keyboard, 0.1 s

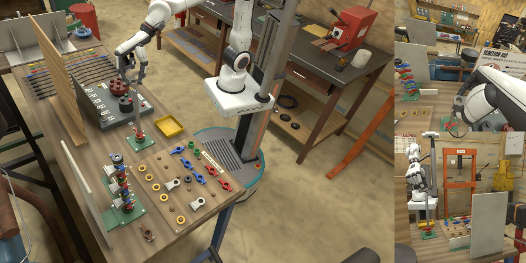R -212 634 905, 10 92 -37, -97 0 -26, 14, tips 21 41 176, 22 91 178, 9 64 89, -14 60 80, -31 60 72. Base. Camera 983, 5 71 71, 100 -8 0

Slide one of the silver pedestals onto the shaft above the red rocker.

> f8 s1 x14
